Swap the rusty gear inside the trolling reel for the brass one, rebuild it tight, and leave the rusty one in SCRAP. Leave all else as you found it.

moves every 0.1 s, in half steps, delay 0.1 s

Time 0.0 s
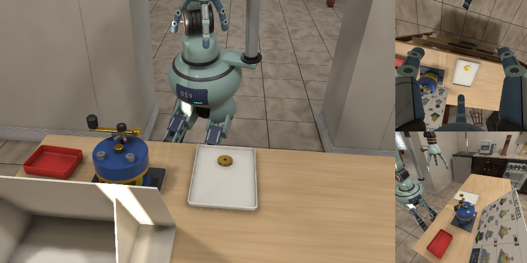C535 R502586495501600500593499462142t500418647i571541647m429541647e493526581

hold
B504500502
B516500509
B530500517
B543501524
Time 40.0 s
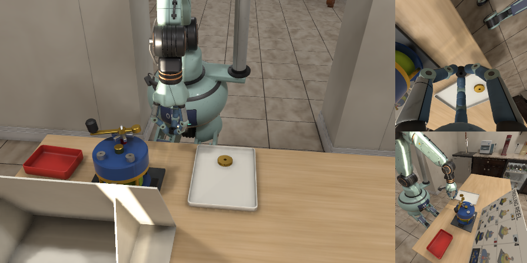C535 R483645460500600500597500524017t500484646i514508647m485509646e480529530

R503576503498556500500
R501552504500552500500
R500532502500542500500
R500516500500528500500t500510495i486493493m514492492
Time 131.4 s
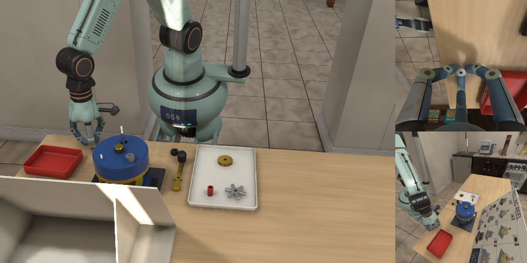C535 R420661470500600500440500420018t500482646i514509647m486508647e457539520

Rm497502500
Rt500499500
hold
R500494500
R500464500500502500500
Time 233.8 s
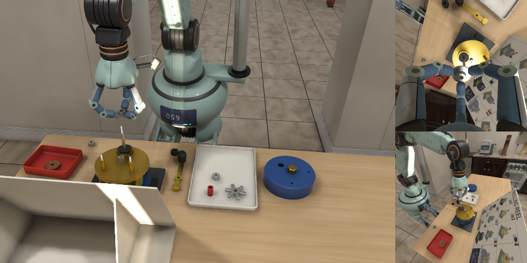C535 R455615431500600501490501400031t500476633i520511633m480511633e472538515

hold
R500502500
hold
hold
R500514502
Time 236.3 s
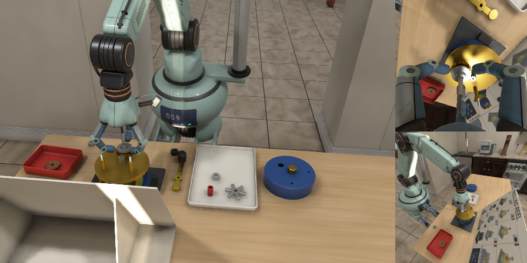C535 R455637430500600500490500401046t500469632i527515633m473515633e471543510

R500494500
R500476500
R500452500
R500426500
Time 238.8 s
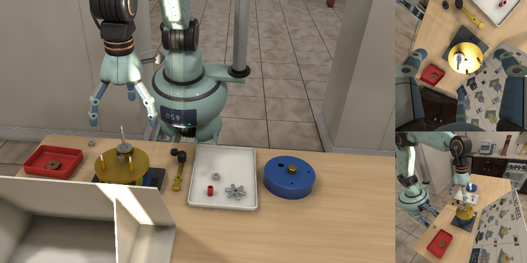C535 R461610430500600500503500400131t500426647i563536647m437537647e473538515

R626494502502444500500t500506500i490494500m510494500
R630500501500442500500t500505500i490494500m510494500
R628506502500442498500t500505500i490494500m510494500
R628508502502442498500t500506500i490494500m510494500
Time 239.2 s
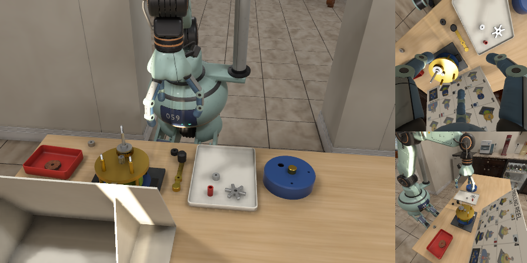C535 R488609430499600500545500411106t500435647i551529647m449530647e481537517

R625510500502444498500t500508500i490494500m510494500
R628514502500444498500t500509500i490494500m510494500
R628520502500444498500t500509500i490494500m510494500
R628524502500444500500t500509500i489494500m510494500
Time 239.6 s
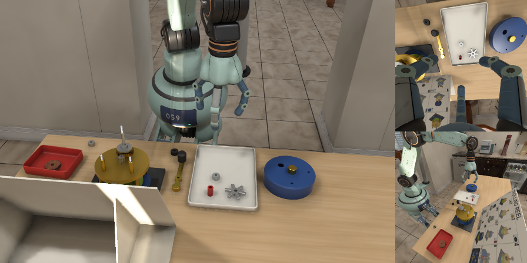C535 R516611431500600500578500438082t500445647i540523647m460523647e490539514

R625530500500444500500t500509500i489494500m510494500
R621538501500446498500t500511500i489494500m511494500
R615550500502448498500t500512500i491495500m510494500
R607562500502450498500t500512500i495497500m505497500
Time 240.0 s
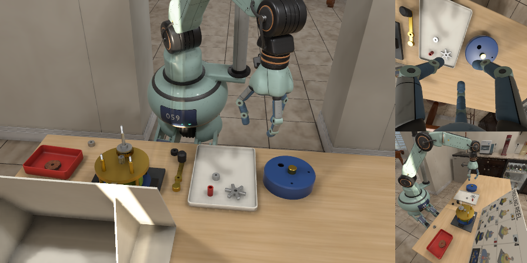C535 R543619431499600500597501475055t500457647i527516647m472516647e502546508

R584574501500454498500t500513500i497498500m504498500
R562580502500458498500t500502499i497498499m503498499
R535572500500468498500t500504498i493496497m508496497
R516556498500478498500t500502499i499499499m501499499
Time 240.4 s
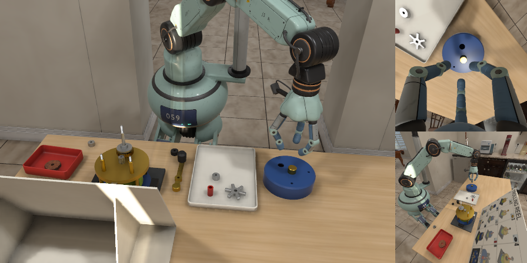C535 R559633431500600501600500506040t500469647i523513647m477513647e513555503

R504530499500488500500t500507499i496498499m504498499
Rt500506499i496498499m504498499
R500500500t500505499
Rt500498501i502501501m497501501
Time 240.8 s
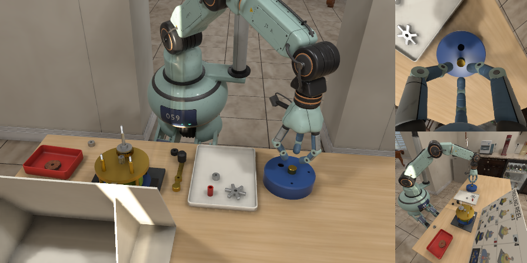C535 R562641431500600501599500517028t500474645i517510645m483510645e515558501

R500504500t500499502i506503502m494503502
R498518500498498500500
R498534502498496500500
R500540502
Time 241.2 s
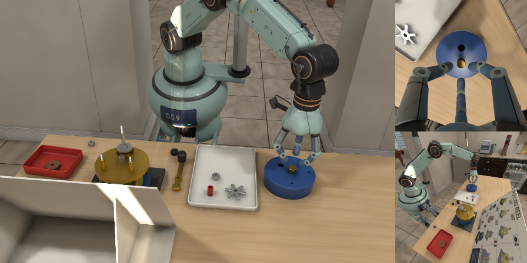C535 R561643431500600500598500517035t500474647i522512646m478512646e515558501

R500536500
R500528500
R500518500
hold
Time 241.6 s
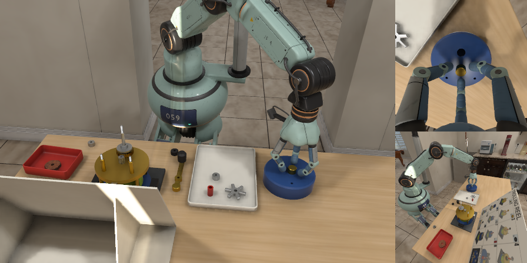C535 R561650431500600500598500518036t500474647i522513646m478513646e516560500

R500502500
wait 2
Rt500506500i496498500m504498500
hold
Rt500506500i496498500m504498500
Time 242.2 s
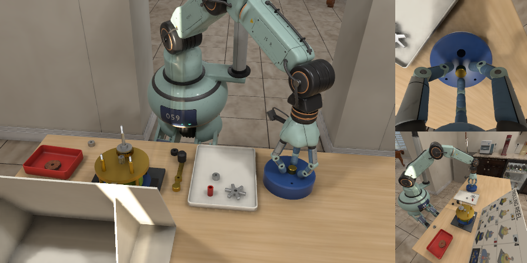C535 R561651431500600500598500518034t500475647i522512646m478512646e516561500

Rt500506500i496498500m504498500
Rt500506500i496498500m504498500
Rt500506500i496498500m504498500
Rt500500499i496498500m504497500
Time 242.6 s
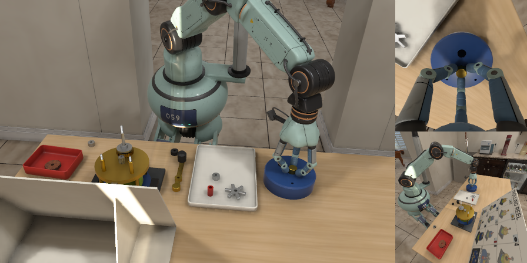C535 R561651431500600500598500518020t500484647i517510646m484510647e516561500

Rt500502499i499499499m501499499
Rt500510495i489494494m511493494
Rt500519491i480489488m520489487
Rt500522487i475485482m526485482
Rt500521488i475485483
R500486500
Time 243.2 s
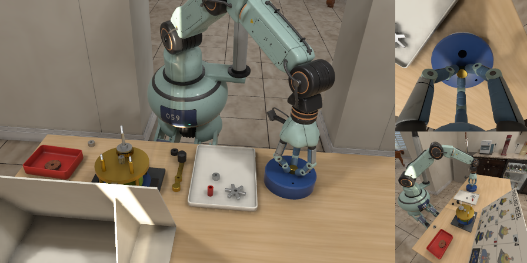C535 R561651431500600500598500518016t500486646i515509646m485509646e516561500

R500460500
R496428499500504498500
R487402499500508500500
R473392498502514500500
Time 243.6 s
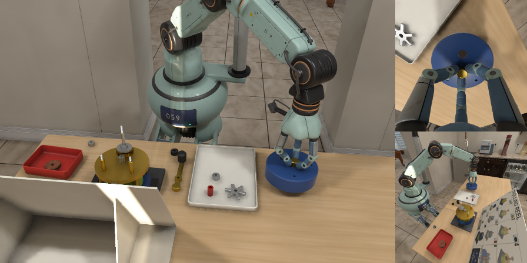C535 R561643431500600499599500517015t500487646i515509646m485509646e515558501

R456394496500520500500
R433400493500522500500
R412410491500524500500
R399426490500524500500
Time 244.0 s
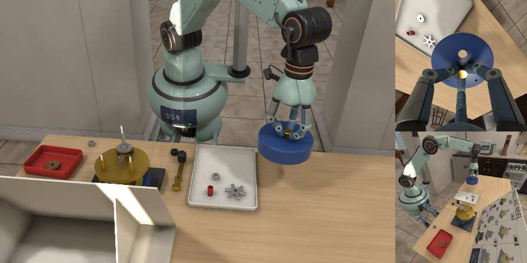C535 R552620430500600500600500504015t500487646i515509646m485509646e508550506

R391438488500522502500
R385450489502522502500
R380458488502522500500
R376466487500522500500
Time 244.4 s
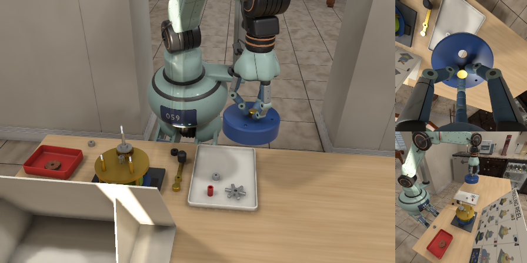C535 R528606428500600500599500486015t500487646i515509646m485509646e497544509

R376474487500524502500
R374480488500524502500
R374484488500522502500
R375488490500522502500
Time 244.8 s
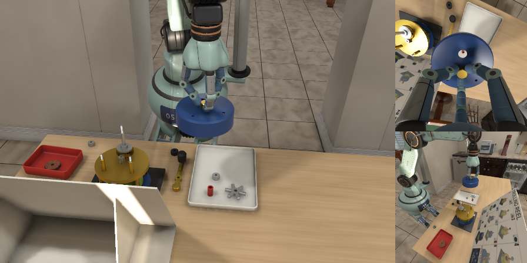C535 R501600425501600500595499469015t500487646i515509646m486509646e487541511

R375490490500522502500
R374494488500524502500
R374500488500524500500t500519490i475486483
R393510490498520500500
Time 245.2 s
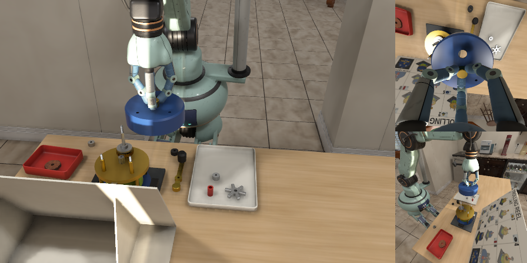C535 R473598423501600501588500453015t500487646i515509646m486509646e477543509

R418524492498516502500
R454528496500510502500
R483520498
R498510500
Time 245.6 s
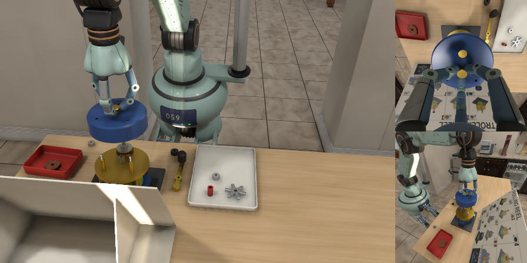C535 R454602421501600500582499442015t500487646i514509646m485509646e470546506

hold
hold
hold
R500522500
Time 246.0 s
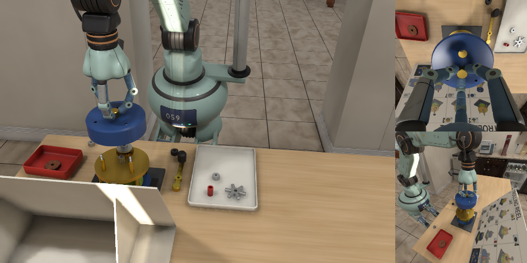C535 R454604421500600500582500442015t500487646i514509646m485509646e470546506

R498546502
R498560502
R498564502t500519489m526486482
R500564500
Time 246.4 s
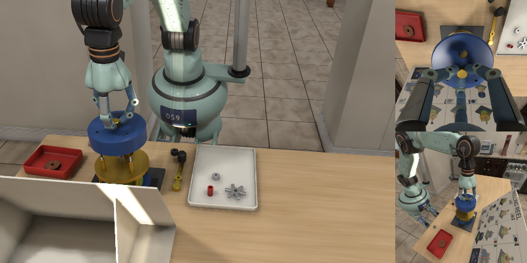C535 R454612421500600500582500442015t500487646i514509646m485509646e470546506

R500556500
R500542502500498500500
R500528502
R500520500
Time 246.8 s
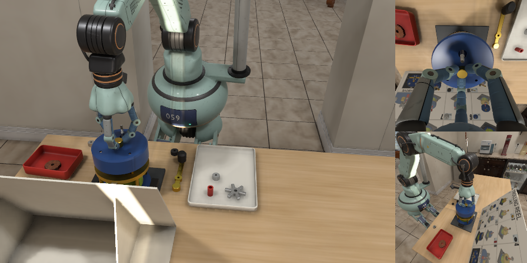C535 R454624421500600500582500442015t500487646i515509646m486509646e470547505

R500518500
R500512500
hold
hold
